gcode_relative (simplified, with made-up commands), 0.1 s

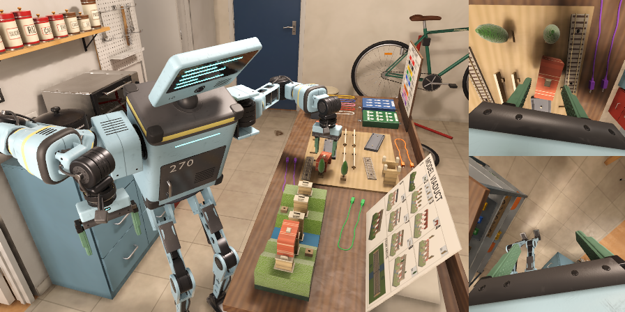R 411 -369 216, 0 0 -100, 0 -100 0, 110. L 230 554 83, 0 1 -100, -88 -47 0, 61. Base. Camera 1127 -441 788, -75 45 -48, 54 84 -5

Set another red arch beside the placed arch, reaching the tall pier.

T2 G91 G1 X0.1 Y-0.7 Z-5.0
